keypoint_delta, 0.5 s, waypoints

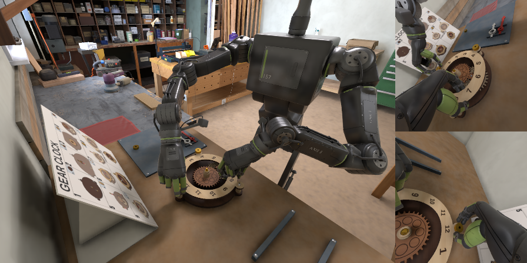R -49 450 385, 1 100 1, 15 0 -99, 24, tips 15 28 124, 23 66 125, 7 68 125, -10 40 65, -21 40 59. L 127 467 449, -2 100 0, 100 2 -5, 26, tips 15 -27 125, 24 -67 125, 6 -68 125, -10 -43 56, -22 -42 51. Base. Camera 1362, 1 54 84, 100 -2 0

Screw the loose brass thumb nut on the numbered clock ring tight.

R500500499488500490511499507t500498500i500494500m500493500r500500500l500500500 L500500500485500500515501499t502483496i499509497m500507498r500500500l500500500
